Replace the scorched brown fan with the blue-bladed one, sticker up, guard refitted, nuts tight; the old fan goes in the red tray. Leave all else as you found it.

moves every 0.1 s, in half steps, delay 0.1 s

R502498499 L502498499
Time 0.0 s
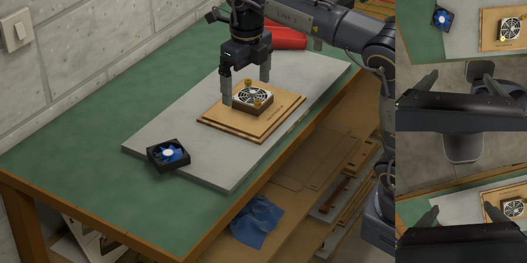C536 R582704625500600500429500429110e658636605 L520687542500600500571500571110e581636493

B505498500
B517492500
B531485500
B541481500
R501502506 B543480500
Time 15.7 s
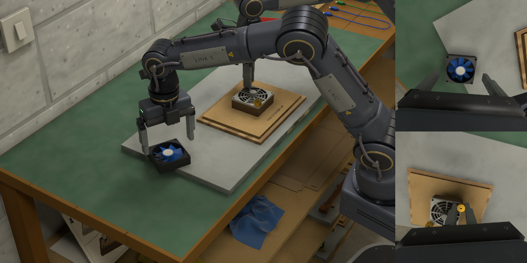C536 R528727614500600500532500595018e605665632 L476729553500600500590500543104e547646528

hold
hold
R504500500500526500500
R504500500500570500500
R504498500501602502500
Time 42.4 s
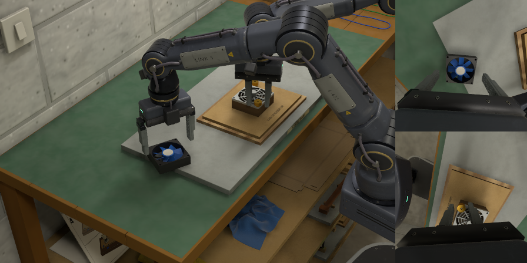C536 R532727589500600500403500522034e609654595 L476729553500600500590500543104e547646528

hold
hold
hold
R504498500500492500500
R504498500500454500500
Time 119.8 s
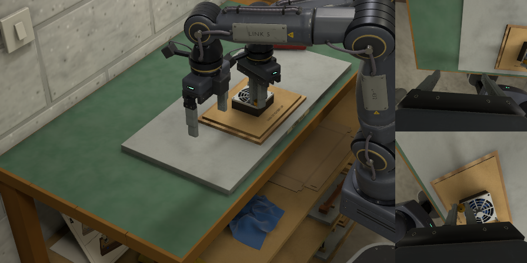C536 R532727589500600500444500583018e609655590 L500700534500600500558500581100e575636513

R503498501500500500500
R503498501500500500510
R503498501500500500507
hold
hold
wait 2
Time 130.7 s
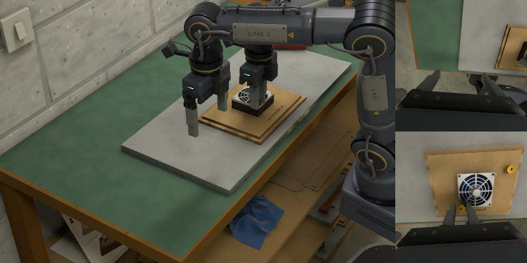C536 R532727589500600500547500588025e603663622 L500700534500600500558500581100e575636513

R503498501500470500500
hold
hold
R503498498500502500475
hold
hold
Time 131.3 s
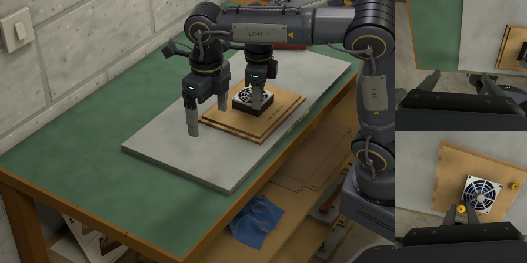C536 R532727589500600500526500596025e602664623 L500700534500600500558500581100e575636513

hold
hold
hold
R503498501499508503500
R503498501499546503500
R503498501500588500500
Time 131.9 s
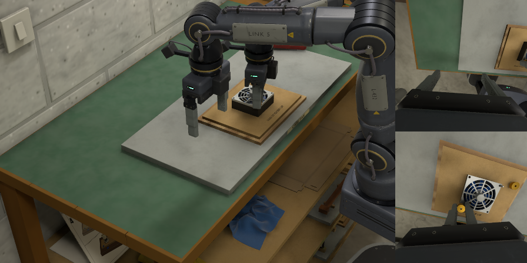C536 R532727589500600500528500596018e603664623 L500700534500600500558500581100e575636513

R503498501500612500500
R503498501500616500500
R503498501500620500500
R503498501500616500500
R503498501500616500500
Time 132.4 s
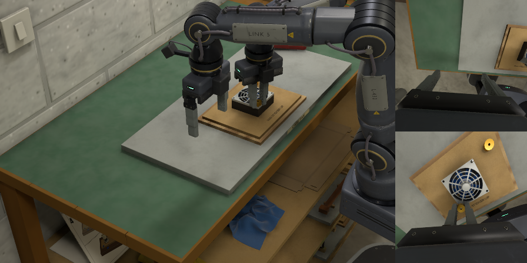C536 R532727589500600500594500535018e604660619 L500700534500600500558500581100e575636513

R503498501500618500500
R503498501500616500500
R503498501500620500500
R503498501499620498500
R503498501499616498500
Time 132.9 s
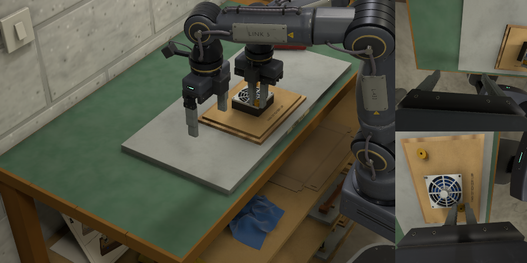C536 R532727589500600500577500436018e606657613 L500700534500600500558500581100e575636513

R503498501500616500500
R503498501500616500500
R503498501500618500500
R504498500500618500500
R504498500500618500500
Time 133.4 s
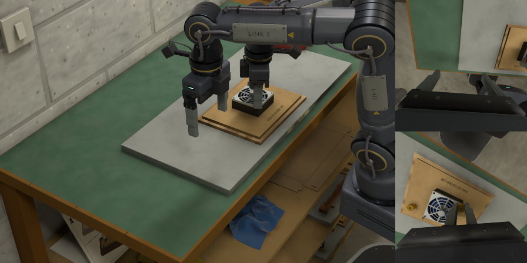C536 R532727589500600500484500401018e607655606 L500700534500600500558500581100e575636513

R504498500500616500500
R504498500500618500500
R503498498499616498500
R502498499499616498500
R502498499500618500500
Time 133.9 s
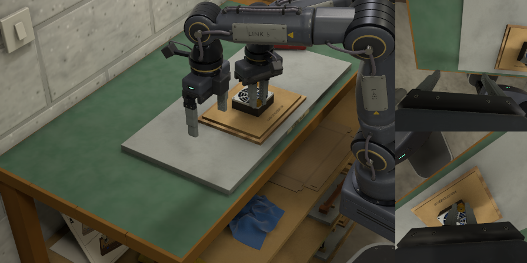C536 R532727589500600500407500464018e608654600 L500700534500600500558500581100e575636513

R502498499500618500500
R503498501500618500500
R503498501500616500500
R503498501500610500500
R503498501500570500500
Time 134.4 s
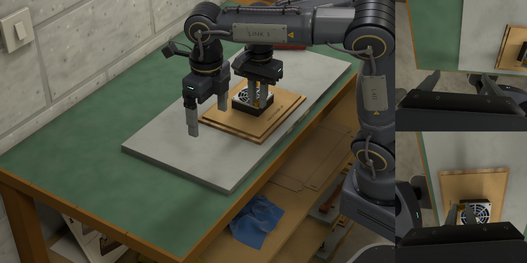C536 R532727589500600499423500563018e609655592 L500700534500600500558500581100e575636513

R503498501500528500500
hold
hold
R503498501500500500510
R503498501500500500507
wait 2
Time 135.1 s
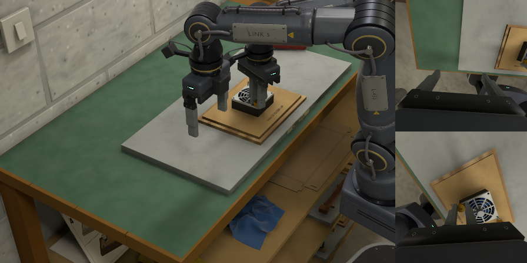C536 R532727589500600499446500584018e609655590 L500700534500600500558500581100e575636513

hold
hold
R503500498500492500500
R503500498500454500500
R503498501501412502500
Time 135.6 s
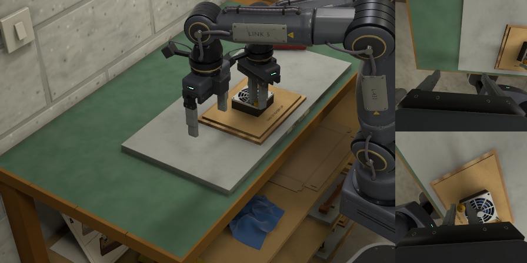C536 R532727589500600499442500581025e609655590 L500700534500600500558500581100e575636513

R503498501501386502500
R504498500500384500500
R503498501500384500500
R502498499500384500500
R502498499501382502500
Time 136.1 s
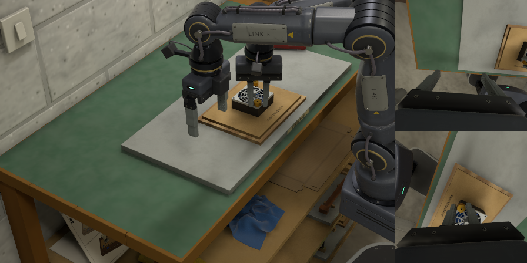C536 R532727589500600500400500496025e609654597 L500700534500600500558500581100e575636513

R503498501500382500500
R503498501500380500500
R503500501500380500500
R503498498501384502500
R504498500501382502500
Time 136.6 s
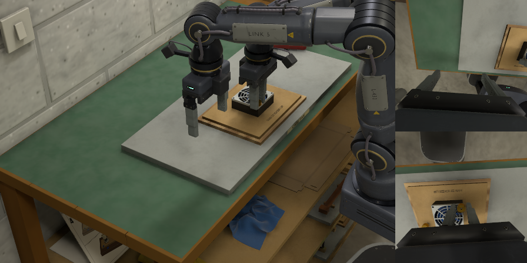C536 R532727589500600500455500411025e608655604 L500700534500600500558500581100e575636513

R503498501500384500500
R503498501500382500500
R503498501500382500500
R504500500500382500500
R502500499500382500500
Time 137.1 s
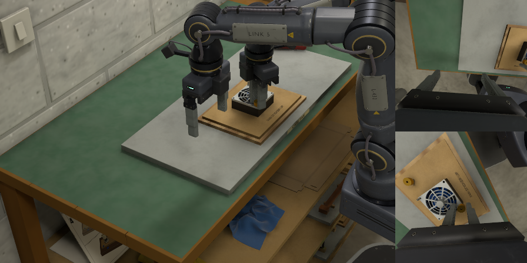C536 R532727589500600500553500415025e607656611 L500700534500600500558500581100e575636513

R502500499501382502500
R502498499501382502500
R504498500500382500500
R503498501500380500500
R503498501501390502500
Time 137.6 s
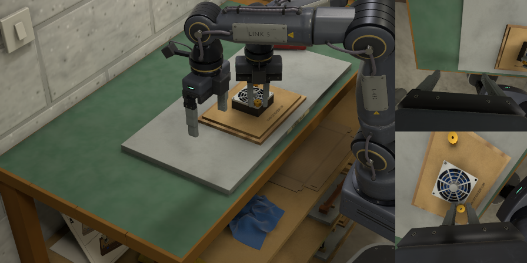C536 R532727589500600500600500505025e605659617 L500700534500600500558500581100e575636513

R503498501501432502500
R504500500500472500500
hold
R502498499
hold
hold
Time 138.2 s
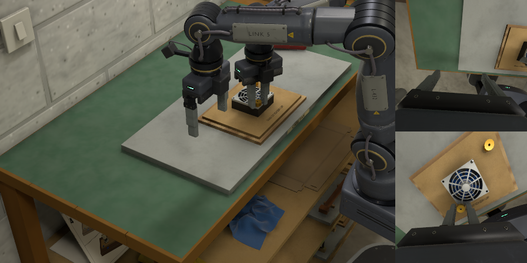C536 R532727589500600500589500545025e604661619 L500700534500600500558500581100e575636513

R504500500500500500475
hold
R503498501
hold
hold
hold
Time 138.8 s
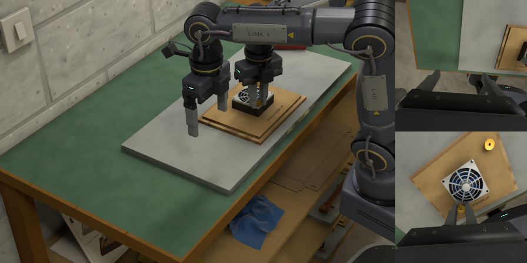C536 R532727589500600500589500545018e604661619 L500700534500600500558500581100e575636513

R503498501500508500500
R503498501500546500500
R503498501500586500500
R503498501500608500500
R503498501500612500500
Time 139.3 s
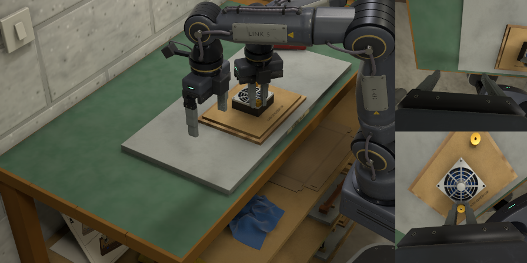C536 R532727589500600500599500516018e605660618 L500700534500600500558500581100e575636513

R503498501500612500500
R503498501500612500500
R503498501500614500500
R503498501500616500500
R503498501500614500500
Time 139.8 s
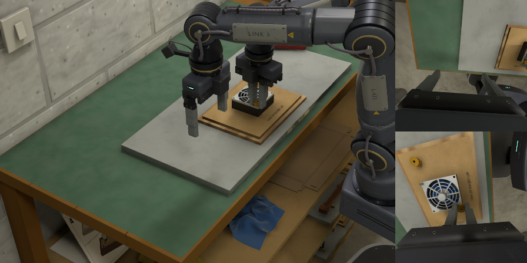C536 R532727589500600500566500425018e606657612 L500700534500600500558500581100e575636513

R503498501500614500500
R503498501499614498500
R503498501499614498500
R503498501500614500500
R502498499500616500500
